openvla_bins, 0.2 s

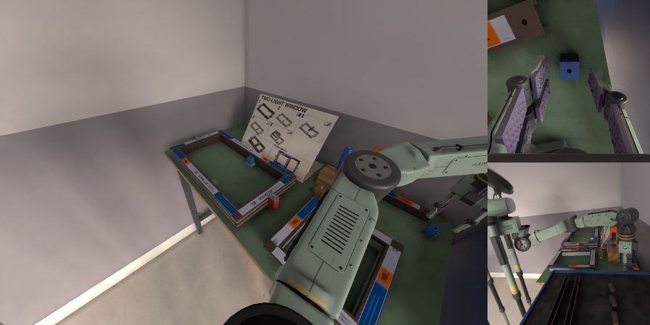R 605 168 483, 0 79 61, 38 56 -73, 42. Base. Camera 506, 0 -79 -61

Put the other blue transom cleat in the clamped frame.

127 141 137 128 128 128 90 128 128 128
